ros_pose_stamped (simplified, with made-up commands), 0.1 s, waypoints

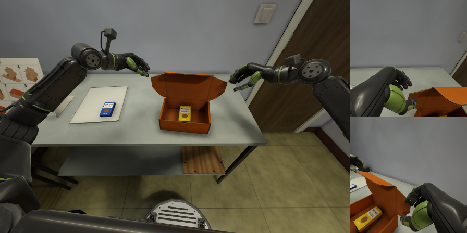R 573 -196 1042, 2 63 -78, 92 29 27, 30, tips 15 24 124, 21 69 125, 4 69 125, -12 70 121, -27 72 109. L 604 187 1062, 17 -72 -68, -98 -17 -5, 30, tips 15 -24 124, 21 -69 125, 4 -70 125, -13 -70 122, -28 -72 109. Base. Head 6 49. Camera 101 7 1349, 66 7 -75, 10 -99 0
right_pose: {position: {x: 0.5731, y: -0.1957, z: 1.0417}, orientation: {x: -0.522, y: -0.784, z: -0.285, w: 0.175}}
right_gripper: {position: 0.0302}
right_thumb: {thumb_x: 0.0149, thumb_y: 0.0238, thumb_z: 0.1244}
right_index: {index_x: 0.0209, index_y: 0.0690, index_z: 0.1251}
right_middle: {middle_x: 0.0037, middle_y: 0.0690, middle_z: 0.1250}
right_ring: {ring_x: -0.0124, ring_y: 0.0699, ring_z: 0.1214}
right_little: {little_x: -0.0274, little_y: 0.0719, little_z: 0.1094}
left_pose: {position: {x: 0.6040, y: 0.1872, z: 1.0624}, orientation: {x: 0.695, y: -0.597, z: 0.323, w: 0.238}}
left_gripper: {position: 0.0305}
left_thumb: {thumb_x: 0.0148, thumb_y: -0.0240, thumb_z: 0.1245}
left_index: {index_x: 0.0208, index_y: -0.0693, index_z: 0.1253}
left_middle: {middle_x: 0.0040, middle_y: -0.0696, middle_z: 0.1253}
left_ring: {ring_x: -0.0126, ring_y: -0.0699, ring_z: 0.1215}
left_little: {little_x: -0.0277, little_y: -0.0717, little_z: 0.1088}
base: {forward: 0.0000, left: 0.0000, turn_left: 0.000}
head: {pan: 0.101, tilt: 0.849}

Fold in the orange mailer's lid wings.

right_pose: {position: {x: 0.5980, y: -0.1932, z: 1.0417}, orientation: {x: -0.605, y: -0.707, z: -0.280, w: 0.235}}
right_thumb: {thumb_x: 0.0152, thumb_y: 0.0236, thumb_z: 0.1241}
right_index: {index_x: 0.0209, index_y: 0.0691, index_z: 0.1251}
right_middle: {middle_x: 0.0038, middle_y: 0.0690, middle_z: 0.1250}
right_ring: {ring_x: -0.0124, ring_y: 0.0699, ring_z: 0.1213}
right_little: {little_x: -0.0274, little_y: 0.0720, little_z: 0.1094}
left_pose: {position: {x: 0.6119, y: 0.1880, z: 1.0484}, orientation: {x: 0.675, y: -0.630, z: 0.281, w: 0.261}}
left_gripper: {position: 0.0314}
left_thumb: {thumb_x: 0.0150, thumb_y: -0.0239, thumb_z: 0.1239}
left_middle: {middle_x: 0.0040, middle_y: -0.0697, middle_z: 0.1253}
left_ring: {ring_x: -0.0124, ring_y: -0.0705, ring_z: 0.1221}
left_little: {little_x: -0.0273, little_y: -0.0724, little_z: 0.1097}
base: {forward: 0.0003, left: 0.0003, turn_left: 0.000}
